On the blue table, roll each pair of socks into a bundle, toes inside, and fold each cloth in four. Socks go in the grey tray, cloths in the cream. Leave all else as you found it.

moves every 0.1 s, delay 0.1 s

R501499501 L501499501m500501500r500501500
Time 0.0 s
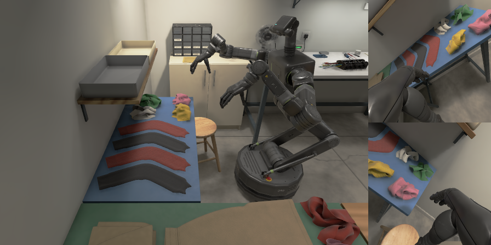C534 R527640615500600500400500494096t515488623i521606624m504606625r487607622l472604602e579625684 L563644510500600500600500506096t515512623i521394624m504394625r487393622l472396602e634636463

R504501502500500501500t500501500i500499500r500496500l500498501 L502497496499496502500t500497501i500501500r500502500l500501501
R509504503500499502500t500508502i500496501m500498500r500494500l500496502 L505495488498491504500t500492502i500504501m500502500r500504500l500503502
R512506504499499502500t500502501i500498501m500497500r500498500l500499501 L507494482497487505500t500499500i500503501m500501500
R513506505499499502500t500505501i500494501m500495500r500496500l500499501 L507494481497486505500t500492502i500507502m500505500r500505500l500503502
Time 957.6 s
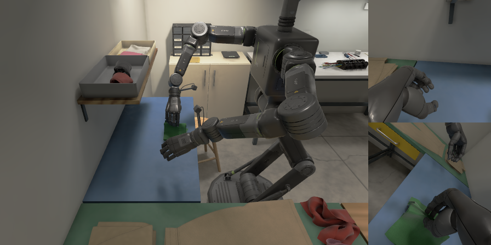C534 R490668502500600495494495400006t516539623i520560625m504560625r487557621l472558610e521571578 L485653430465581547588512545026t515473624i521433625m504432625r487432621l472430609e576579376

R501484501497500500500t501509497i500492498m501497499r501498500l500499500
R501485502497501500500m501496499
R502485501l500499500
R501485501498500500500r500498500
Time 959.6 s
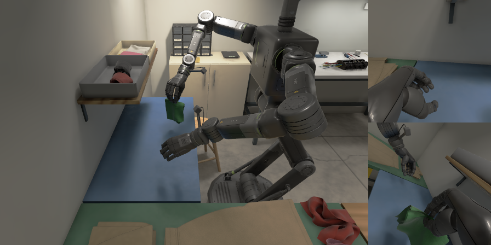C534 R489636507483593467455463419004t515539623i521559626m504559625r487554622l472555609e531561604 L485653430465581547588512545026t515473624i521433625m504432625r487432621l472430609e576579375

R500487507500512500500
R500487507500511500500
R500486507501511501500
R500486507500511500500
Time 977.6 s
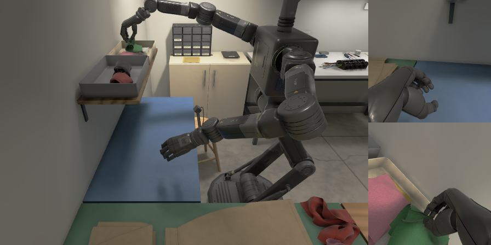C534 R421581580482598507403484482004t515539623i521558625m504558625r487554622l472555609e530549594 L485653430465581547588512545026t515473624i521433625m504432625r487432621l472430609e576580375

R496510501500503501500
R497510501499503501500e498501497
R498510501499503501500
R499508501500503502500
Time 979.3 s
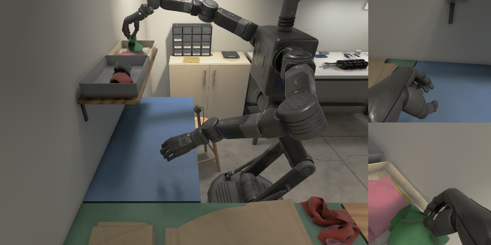C534 R425575580480598505404481478004t515539623i521558625m504558625r487554622l472555609e533546599 L485653430465581547588512545026t515473624i521433625m504432625r487432621l472430609e576579375

R511480502499495504500
R508479501498495505500
R506478501498495506500e509494509
R505479502498495506500
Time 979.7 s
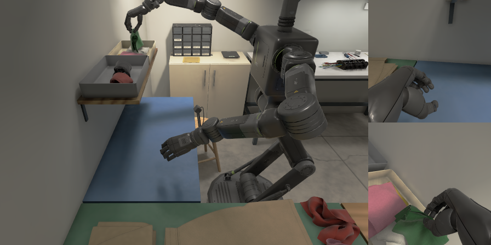C534 R429567580474596502408475471004t515539623i521558626m504558625r487554622l472555609e537543605 L485653430465581547588512545026t515473624i521433625m504432625r487432621l472430609e576579375

R498486501498496506500
R491494501497497507500
R487498500497498506500
R486498501497498506500
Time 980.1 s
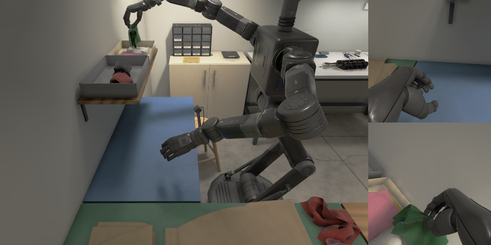C534 R426562580464593497412465467004t515539623i521558626m504558625r487554622l472555609e538543607 L485653430465581547588512545026t515473624i521433625m504432625r487432621l472430609e576579375

R487497500498498507500
R488498500498498507500
R489501500498499506500
R489506501498500505500
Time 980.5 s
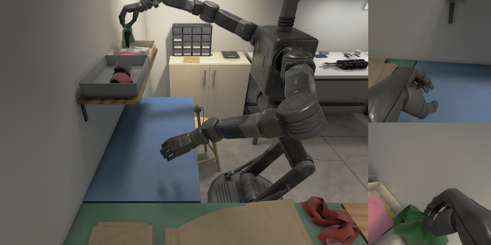C534 R420561580457590493416457466004t515539623i521558626m504558625r487554622l472555609e535547605 L485653430465581547588512545026t515473624i521433625m504432625r487432621l472430609e576579375

R490508500498500504500
R490508500498500504500
R495505500499500503500
hold
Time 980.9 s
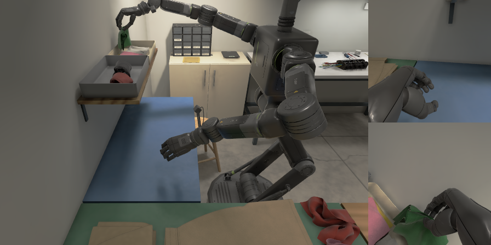C534 R415565579451587490419451467004t515539623i521558626m504558625r487554622l472555609e533552603 L485653430465581547588512545026t515473624i521433625m504432625r487432621l472430609e576579375

R502498501
hold
hold
hold
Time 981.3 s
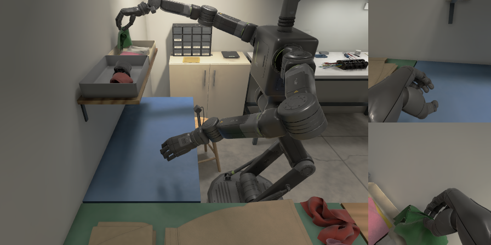C534 R415565579450586490420450467004t515539623i521558626m504558625r487554622l472555609e532552603 L485653430465581547588512545026t515473624i521433625m504432625r487432621l472430609e576579375

hold
hold
R502499500
hold
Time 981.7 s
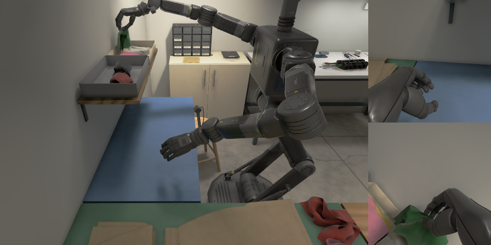C534 R414565579451586490420450467004t515539623i521558626m504558625r487554622l472555609e532552603 L485653430465581547588512545026t515473624i521433625m504432625r487432621l472430609e576579375

hold
hold
hold
hold
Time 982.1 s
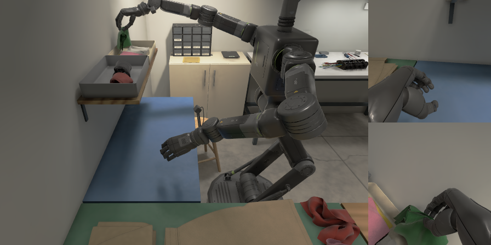C534 R415565579451586490420450467004t515539623i521558626m504558625r487554622l472555609e532552603 L485653430465581547588512545026t515473624i521433625m504432625r487432621l472430609e576579375

hold
hold
hold
hold
hold
